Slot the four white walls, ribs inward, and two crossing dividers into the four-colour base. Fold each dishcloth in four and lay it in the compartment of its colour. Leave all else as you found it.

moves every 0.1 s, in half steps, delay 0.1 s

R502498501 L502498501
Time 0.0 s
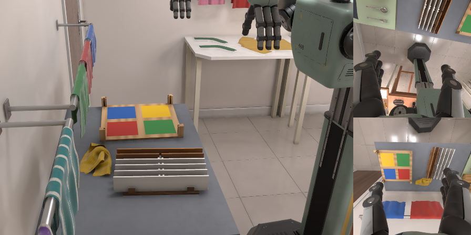C526 R502566605501600501524501403126t500425645i523574647m500574647r477574647e570501638 L556563506499600501475499597126t500576645i523426647m500426647r477426647e630495482

B503498503
B512494509
B523489518
B533485526
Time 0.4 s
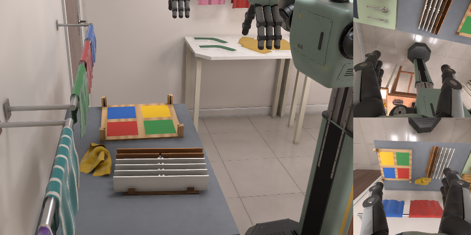C526 R499565603500600501526501403126t500425645i523574647m500574647r477574647e567501638 L556562505499600501473499596126t500576645i523426647m500426647r477426647e629495482

B541481533
R494504501 B547478537
B548478538
B545480536
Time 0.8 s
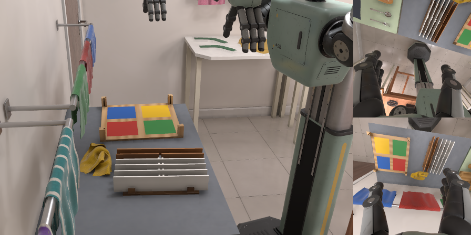C526 R475566591501600501536500407126t500425645i523574647m500574647r477574647e543501632 L541563498500600501464499593126t500576645i523426647m500426647r477426647e619495484

B541481532
B533484526
B523489520
B513494511
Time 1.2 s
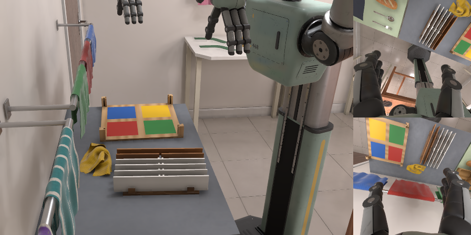C526 R457566578501600501544500410126t500425645i523574647m500574647r477574647e519500626 L531563492500600501455499589126t500576645i523426647m500426647r477426647e610495484

hold
hold
hold
hold
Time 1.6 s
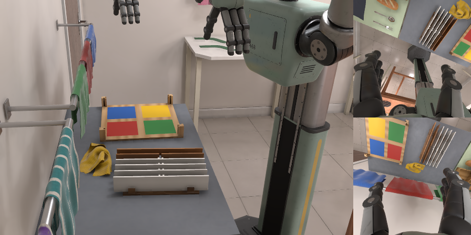C526 R456566576500600501545501411126t500425645i523574647m500574647r477574647e515500624 L532562491499600500454499589126t500576645i523426647m500426647r477426647e609495484

hold
hold
hold
hold
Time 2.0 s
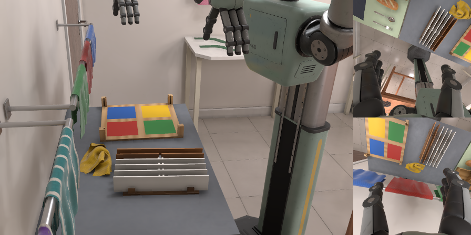C526 R455566576501600501545501411126t500425645i523574647m500574647r477574647e515501623 L530563491500600501454499589126t500576645i523426647m500426647r477426647e608495484

hold
hold
R505510495t500503500i500497500m500497500r500497500e497502497
R505524486500502500500t500507500i500493500m500493500r500493500e496502499
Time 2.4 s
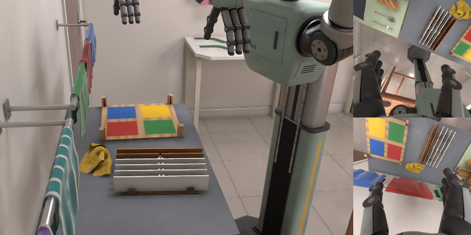C526 R456566576500600501545501411126t500425645i523574647m500574647r477574647e515501623 L531562491499600501454499589126t500576645i523426647m500426647r477426647e608495484

R508532482500504500500t500510500i500491500m500491500r500491500e489508505
R513536476500504500500t500510500i500490500m500490500r500490500
R516546472498504500500t500509499i500490499m500490499r500490499
R519554467498506500500t500507499i500489499m500489499r500489499
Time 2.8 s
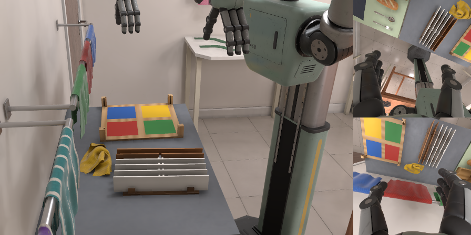C526 R458574571501600501543501410109t500436646i523562647m500562647r477562647e513502624 L531563491499600501454499589126t500576645i523426647m500426647r477426647e608495484

R518560465500508500500t500506500i500489500m500489500r500489500
R518562463500506500500t500506500i500490500m500490500r500490500
R520562462498506500500t500507500i500489500m500489500r500489500
R518558463498506500500t500508500i500489500m500489500r500489500
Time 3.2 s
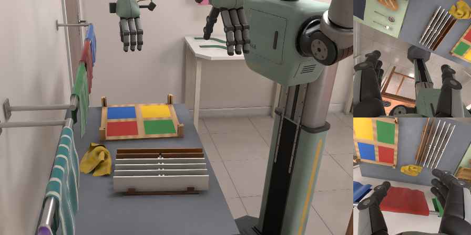C526 R461588563501600501538501408089t500442645i523549647m500549647r477549647e506508625 L531562491499600501454499589126t500576645i523426647m500426647r477426647e608495484

R520560462498506500500t500509500i500488500m500488500r500488500e476528479
R520562462498506500500t500510500i500488500m500488500r500488500
R520560464500506500500t500510500i500488500m500488500r500488500
R518558465500506500500t500510500i500488500m500488500r500488500
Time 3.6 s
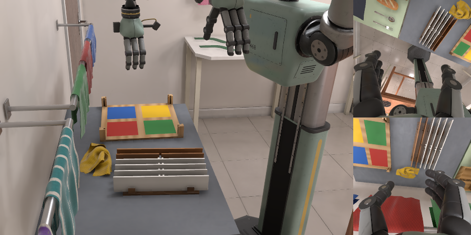C526 R465600555500600501534501406069t500450645i523537647m500537647r477537647e500514621 L531563491499600501454499589126t500576645i523426647m500426647r477426647e608495484

R518562463498508500500t500510500i500490500m500490500r500490500
R518564463498508500500t500510500i500495500m500495500r500495500
R516560465498506500500t500511500i500496500m500496500r500496500
R516558465498506500500t500512499
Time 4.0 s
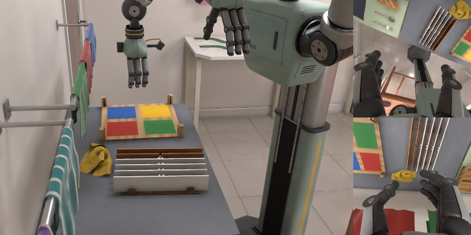C526 R469615546500600501529501404045t500463645i523525647m500525647r477525647e495521615 L531563491499600501454499589126t500576645i523426647m500426647r477426647e608495484

R520562462500506500500t500505500i500499500m500499500r500499500
R520562462500506500500t500508498i500495499m500495499r500495499
R518560463498506500500t500501500i500499500m500499500r500499500
R518560463498506500500t500504500
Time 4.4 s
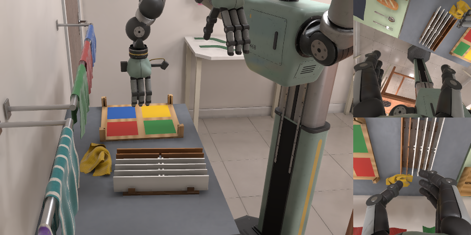C526 R473629537500600501524501403032t500472645i523522646m500522646r477522646e492530607 L531563491499600501454499589126t500576645i523426647m500426647r477426647e608495484

R518560465498506500500t500506499i500498500m500498500r500498500
R518560465500506500500t500516495i500493498m500493498r500493498
R516560465500506500500t500501500i500502500m500502500r500502500e501540452
R518560465498506500500e503540454
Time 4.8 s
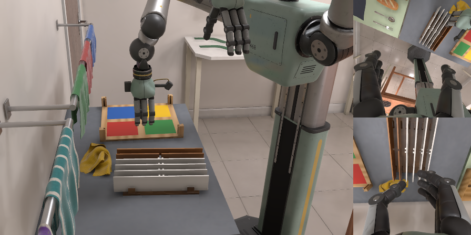C526 R476641530501600501520501402024t500478644i523519646m500519646r477519646e491539598 L531562491499600501454499589126t500576645i523426647m500426647r477426647e608495484

R518560465499508502500t500494502i500505501m500505501r500505501
R518562463498508500500
R516560463498506500500t500499501
R516558465500506500500
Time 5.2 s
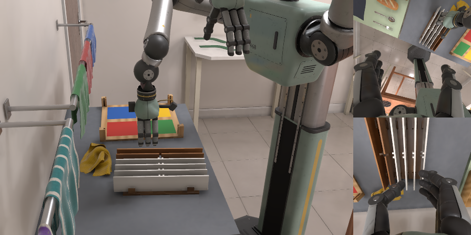C526 R480657520500600500514500401029t500476644i523523646m500523646r477523646e492549588 L531563491499600501454499589126t500576645i523426647m500426647r477426647e608495484

R518560465500506500500
R518560465499506502500
R515554470499506502500
R513542476498504500500
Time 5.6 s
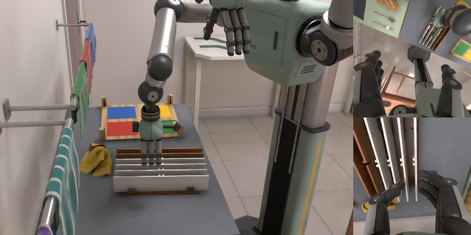C526 R483669513500600501510501401030t500475645i523523646m500523646r477523646e495560578 L531563491499600501454499589126t500576645i523426647m500426647r477426647e608495484

R508528484498504500500
R506518490
R505510497
hold
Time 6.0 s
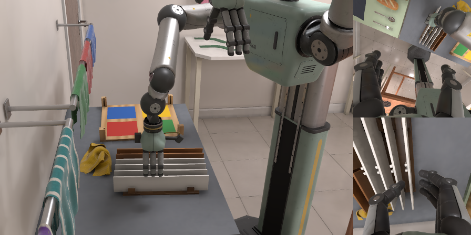C526 R485677508500600500507500400030t500475645i523523646m500523646r477523646e498567573 L531563491499600501454499589126t500576645i523426647m500426647r477426647e608495484

hold
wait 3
R501496504
R501496506
hold
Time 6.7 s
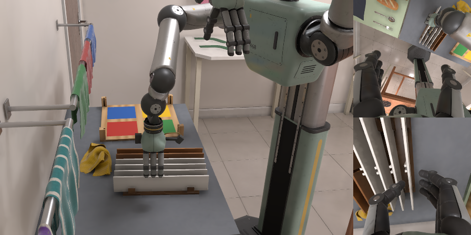C526 R485677508500600500507500400030t500475645i523523646m500523646r477523646e498567573 L531563491499600501454499589126t500576645i523426647m500426647r477426647e608495484

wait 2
Rt500504500i500497500m500497500r500497500
R501502504t500505500i500496500m500496500r500496500
R499504504t500505500i500496500m500496500r500496500
R499506506t500501499i500500501m500500501r500500501
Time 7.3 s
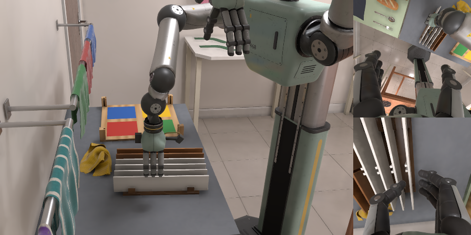C526 R485677509500600500507500400025t500478645i523521646m500521646r477521646e498567574 L531563491499600501454499589126t500576645i523426647m500426647r477426647e608495484

R499508506t500508497i500497499m500497499r500497499
R499510506t500502500i500499500m500499500r500499500
R499510504t500502499i500498499m500498499r500498499
R499508504t500507498i500495499m500495499r500495499e498522500
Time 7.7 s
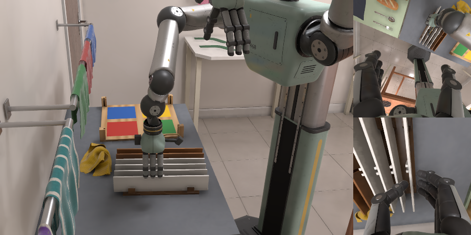C526 R485679509500600500507500400019t500482644i523519646m500519646r477519646e498569574 L531563491499600501454499589126t500576645i523426647m500426647r477426647e608495484

R501508504t500514494i500491497m500491497r500491497
R501510506t500513495i500493498m500493498r500493498
R501510504t500493503i500503502m500503502r500503502
R501510504
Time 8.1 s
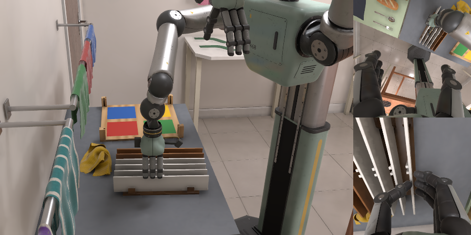C526 R485681510500600500507500400001t500493640i523512644m500512644r477512644e498572574 L531563491499600501454499589126t500576645i523426647m500426647r477426647e608495484

R501510504i500505502m500505502r500505502
R501510504
R501508504
R501508504t500499500
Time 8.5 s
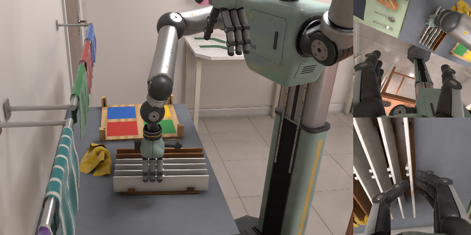C526 R485684510500600500507500400016t500483645i523517647m500517647r477517647e498574574 L531563491499600501454499589126t500576645i523426647m500426647r477426647e608495484

R500508502500502500500
R500508502
R501506504
R503504503
